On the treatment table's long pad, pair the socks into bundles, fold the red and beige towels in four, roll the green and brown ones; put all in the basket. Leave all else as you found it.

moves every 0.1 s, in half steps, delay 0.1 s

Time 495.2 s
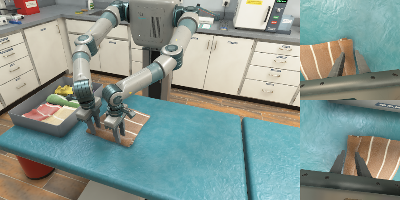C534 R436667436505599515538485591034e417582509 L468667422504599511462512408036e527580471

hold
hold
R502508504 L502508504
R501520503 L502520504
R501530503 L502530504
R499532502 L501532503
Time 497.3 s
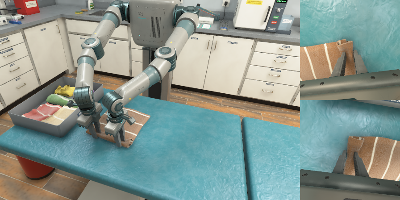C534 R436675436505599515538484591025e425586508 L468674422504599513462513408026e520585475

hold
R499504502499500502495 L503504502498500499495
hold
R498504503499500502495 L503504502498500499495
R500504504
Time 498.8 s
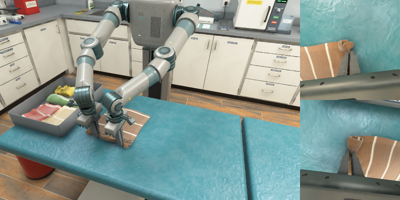C534 R436674435505599515538485591009e425586508 L468674421504599512462513408004e520585475

R500506507500500500497
L504504505500500500505
hold
hold
hold
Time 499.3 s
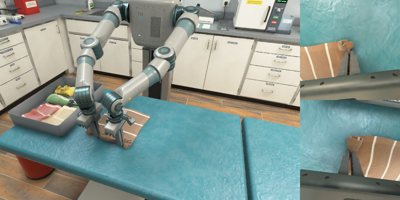C534 R436674435505599515538485591008e425586508 L468674421504599513462513408005e519585475

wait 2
R498500506493500503500 L503496502492500502500
R498494506485498505500 L504488505486498503500
R498486506476498508500e394496531 L506480506478498507500e603482459
R499478509467496510500e385490538 L505472508472496510500
R500474512462496511500e386486543 L507468512465496513500
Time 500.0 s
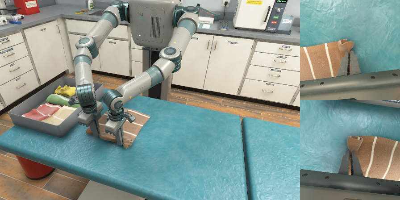C534 R436673435501600507537493593007e411585512 L468673421502600505462505408005e533582469

R504474517456496512497e394488546 L507468519461496515500
R506476523455496514505 L508472524459496516500
R510480525454496513505 L509476527457498515500
R510484528455496514500 L508484532456498517500
R510488528455496514500 L510488533456498517500
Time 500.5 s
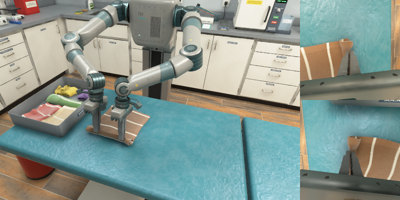C534 R436669438492598480535521591005e395583520 L469668424494598480465479409005e551578465

R510492528455496514500 L510492533456496517500
R509494530454496516500 L510494533455496518500
R509498530454498516500 L509500534453498517500
R511502531454498516500e484542528 L509504534453498517500
R509506530454498516500e491550528 L509508534453498517500
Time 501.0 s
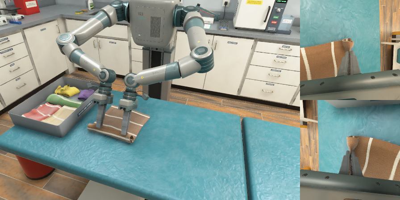C534 R438668443482584449528554579005e385589528 L472667430483584448472446421004e564582465

R511510531454498516500e499558528 L509512534453498517500
R510510528455498514500e504560527 L508510532457498515500
R510508525462498511500 L506510528462500514500
R508504517473498509500 L504506519475500510500
R505502510 L503504514484500506500
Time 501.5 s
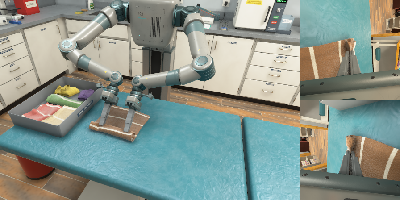C534 R440670449476564427520577561005e385599533 L473669436476564427480423439004e567594469

R502500504492500502500
hold
hold
R501498503
hold
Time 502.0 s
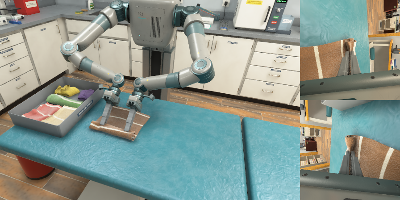C534 R440670450475560424519580557005e385600534 L474670437475560424481420443004e567596470

hold
L500498500
R500498500 L499500497e495494497
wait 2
R500498500
hold
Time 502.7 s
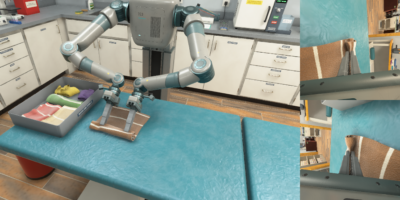C534 R440670449475560424519580557005e385600534 L474670437475560424481420443004e566595470

hold
R503500507496500502500 L503500507496500502500
R504500512493500503500 L502500511493500503500
R505502515493500503500 L502502511492500502500
L502498508494500501500
R501498506 L501498503
hold
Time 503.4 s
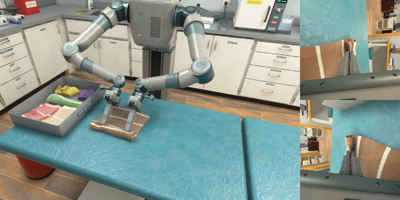C534 R441671451474558423518582555005e385602535 L474670438474557422482418446004e566597470

hold
R501496503499500502512 L501496503500500500513
hold
hold
R501496503
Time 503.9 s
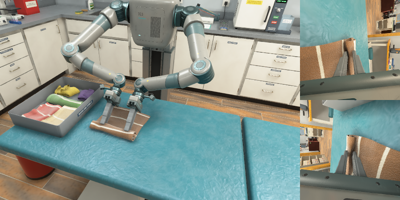C534 R441670451474557422518582554017e385602535 L474670438474557422482418446017e566597470

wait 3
R503498509 L504496512
R507498519 L507496522
R509496527503500499500 L510496528503500499500
R509496530507500497500 L509496530506500499500
R509494530509500497500 L510494528509500497500
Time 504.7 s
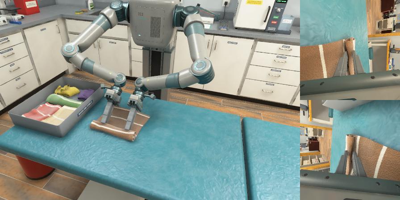C534 R442670453474557422518582555017e385603535 L475670440474558423482418445017e567598471

R509494527512500496500 L509494527510500495500
R506494520 L507494519509500497500
R504494512
hold
hold
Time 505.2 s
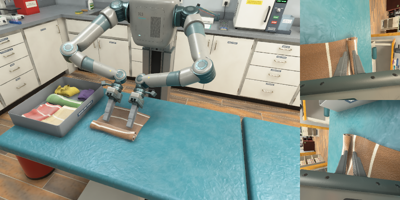C534 R443670458475563426519578559017e384602536 L476669445475563426480422441017e568596470

hold
R501490503509500497500 L501490503507500497500
R502484504516500494500e494468487 L501484503516500494500
R501476503523500491500 L501476503523500494500
R502478504524500492500 L501476506524500492500
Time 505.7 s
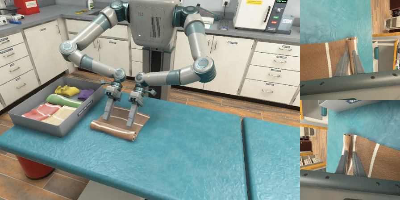C534 R443668458477568430521573565017e383598534 L476668445477568430478427436017e568593469

R502482504519500493500 L501482506519500493500
R502488504 L500488504e497474491
L501494503506500499500
hold
L501498503
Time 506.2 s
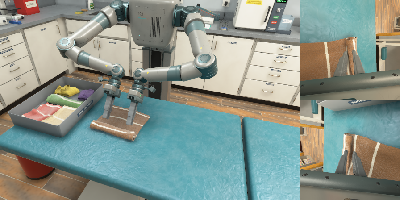C534 R443666458479574436524567570017e382594533 L476665445479574436476433430017e568589467

hold
R500498500502500501517 L499498502500500500518
R498494499508500498500 L498494499507500497500
R498490496515500495500 L498490496515500495500
R497486491527500491500 L497486491527500491500
R496484488535500490500 L496484488536500488500
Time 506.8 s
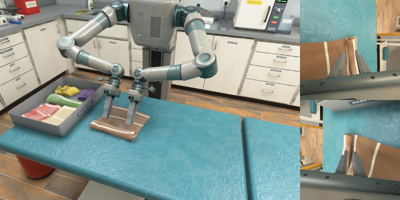C534 R443665458480577439524564573017e382593533 L476665445480576439476435428035e568587467

R495484485541500488500 L495482485542500487500
R496486483543500485500 L494484484545500486500
R496488483545500486500 L492486483545500486500
R496488481545500486500 L493490481544500488500
R496492481545500486500 L491494480544500488500
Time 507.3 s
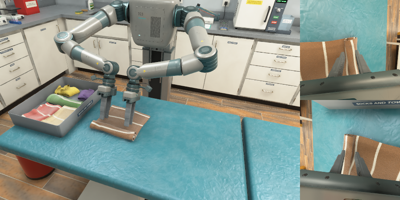C534 R442663454487593464529538588034e384583527 L475663441489593464470463412035e564577464

R495496478543500485500 L493496478544500488500
R494500477544500483500 L491498477545500486500
R492502476544500483500 L490502475545500486500
R492506476543500485500 L489506474545500486500
R495510475543500485500 L489512474544500488500
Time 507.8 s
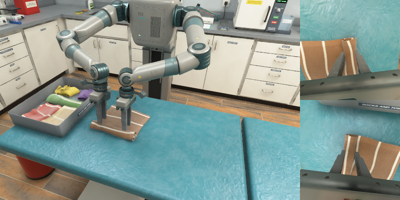C534 R440663449498600494531506595034e393581520 L473663436499600494468494405035e552576464

R495530475538500489500 L490530475538500489500
R495548478531500489500 L491548477532500492500
R496558488520500494500 L496558488520500494500
R497556498 L499556497
R498538503 L503538502
